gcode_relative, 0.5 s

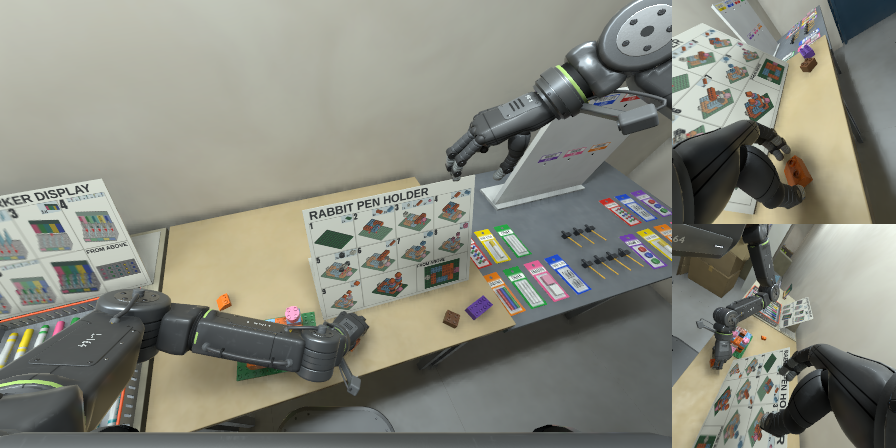R 449 -219 422, 0 0 -100, 6 100 0, 51, tips 13 8 105, 20 71 105, 6 71 105, -8 34 55, -18 33 50. L 309 -40 30, 1 0 -100, -77 64 0, 41, tips 13 -13 104, 20 -66 105, 5 -65 106, -8 -34 55, -18 -32 50. Base. Head 0 52. Camera 129 -1 700, 62 0 -78, 0 -100 0

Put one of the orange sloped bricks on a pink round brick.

T1 G91 G1 X0.0 Y0.0 Z0.0 A0.0 B0.0 C0.0 S51.5
T2 G91 G1 X-0.1 Y0.0 Z-8.8 A0.0 B0.0 C0.0 S10.7
T2 M100 (thumb) 4.9 -38.7 -17.7
T2 M100 (index) -2.0 20.4 -6.3
T2 M100 (middle) -1.1 19.5 -8.3
T2 M100 (ring) 0.0 0.1 -1.5
T2 M100 (little) 0.4 -0.1 -1.4
